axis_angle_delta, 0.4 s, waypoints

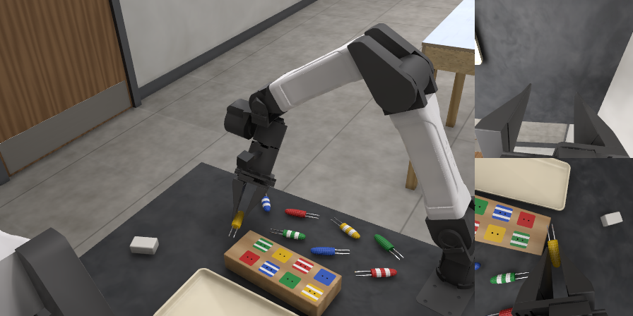R 418 -134 870, 1 59 -81, 87 39 29, 17. L 399 296 927, -1 -1 -100, 4 100 -1, 75. Camera -48 345 1449, 57 -60 -55, -76 -65 -8

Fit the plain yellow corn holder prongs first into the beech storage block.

right position: -3.2 0.1 2.6; rotation: 0.13 -0.61 0.78 24.6; gripper: 0.7
left position: 0.0 0.0 0.0
